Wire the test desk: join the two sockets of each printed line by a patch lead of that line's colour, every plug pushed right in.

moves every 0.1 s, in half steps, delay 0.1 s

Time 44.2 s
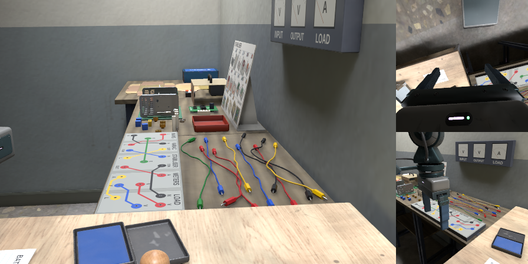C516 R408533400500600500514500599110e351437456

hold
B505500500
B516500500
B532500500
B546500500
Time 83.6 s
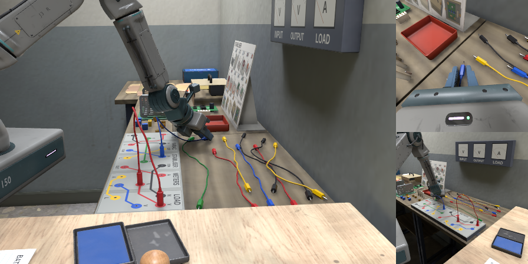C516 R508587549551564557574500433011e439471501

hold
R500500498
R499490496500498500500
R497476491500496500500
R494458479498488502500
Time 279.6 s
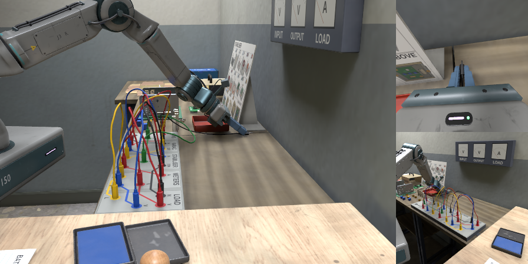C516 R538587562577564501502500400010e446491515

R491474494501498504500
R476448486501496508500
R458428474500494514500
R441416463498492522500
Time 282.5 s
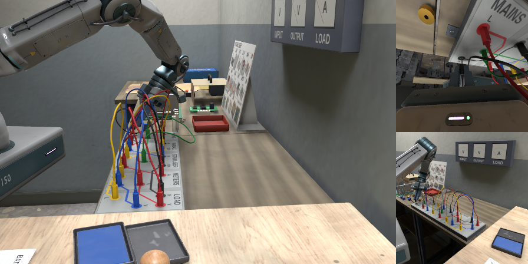C516 R451575543445577467551500414010e454486491

R502502500505500505500
R502504500507500505500
R500508500
R498510500
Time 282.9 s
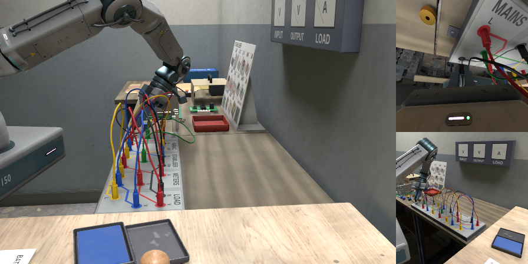C516 R451575543443576469551504414011e455487490

R498512500
R500512500
R500512500
R500514500
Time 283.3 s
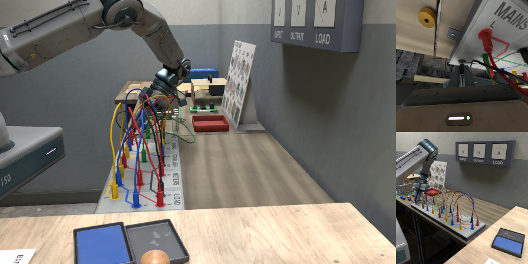C516 R451577543443576470551504414011e455488490

R500518500
R500520500
R500520500
R500524500
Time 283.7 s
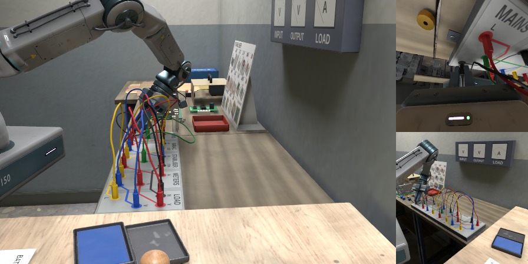C516 R451578543442576469552504414011e456490490

R500528500
R500532500
R498536500
R502502502500500500500
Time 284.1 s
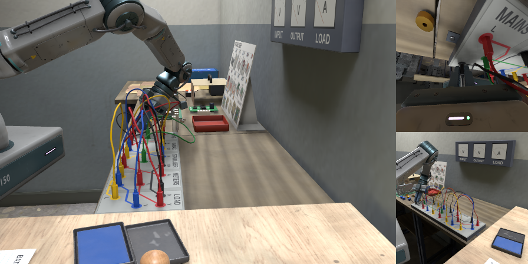C516 R451579543442575469552504414011e456491491

R500496502500500498500
R500496502
hold
hold
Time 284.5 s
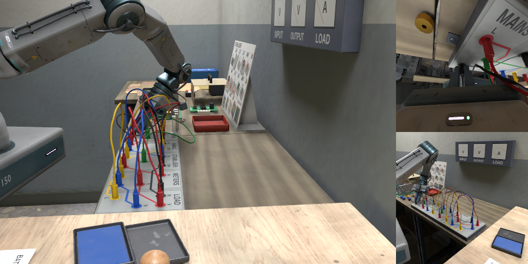C516 R451579543443575468552504415011e456490491

hold
R500498502502500498500
R498504502
R498512502502502498500
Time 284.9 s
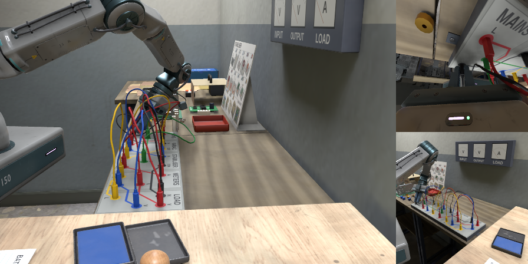C516 R451579543443576468552504415011e456490491

R500520502
R500526502
hold
hold
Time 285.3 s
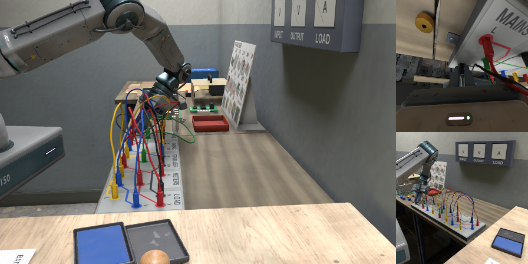C516 R451579543442575469551504414011e456491491

R498528500
R498522500505500497490
R498512500
R498508500503500496513
R498506502
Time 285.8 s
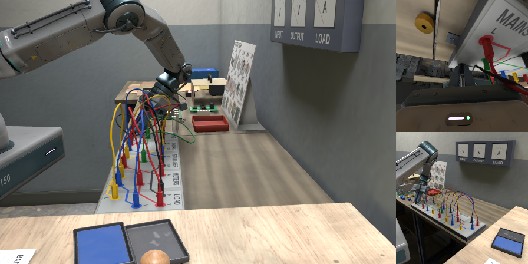C516 R451580543442575469552504414011e456491491

hold
R500500500
R500492498
R500480498
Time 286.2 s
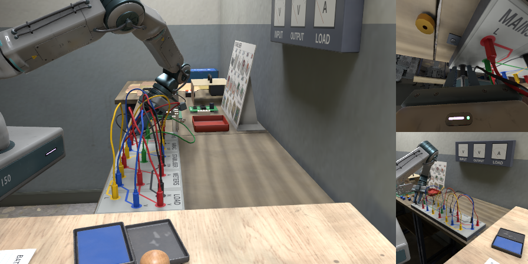C516 R451580543443576469552504414024e456490491

R501456504498500498500
R506424513
R520402524499498494500
R546396528504498487500
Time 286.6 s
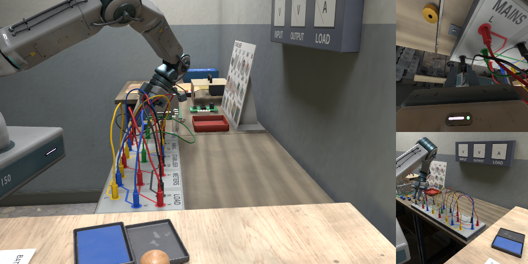C516 R451571544444577469552503414024e453485490

R562404529507498481500
R562422527510500479500
R547442522509502481500
R525460510506502487500
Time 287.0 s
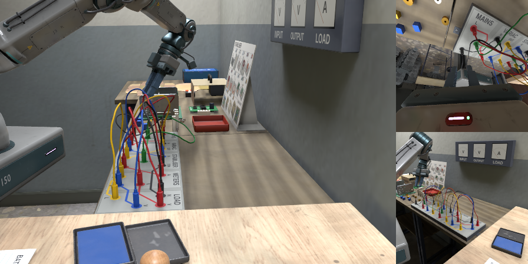C516 R463551550454584472553501415024e448478492

R508476503503500492500
R502490500
R500498500
hold
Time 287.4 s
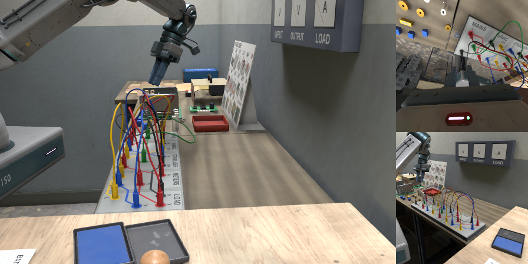C516 R466545552460588475552500415024e446474492

hold
hold
hold
hold
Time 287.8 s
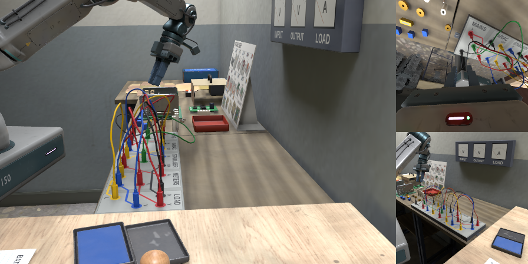C516 R466545552460588475552500415024e446474492

hold
hold
hold
hold
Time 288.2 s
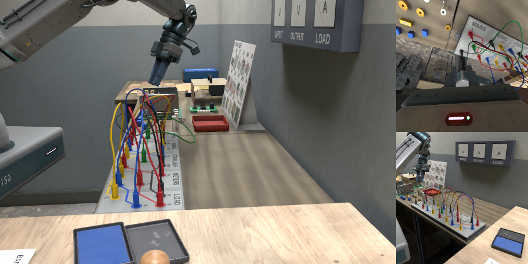C516 R466545552460588475552500415024e446474492

done
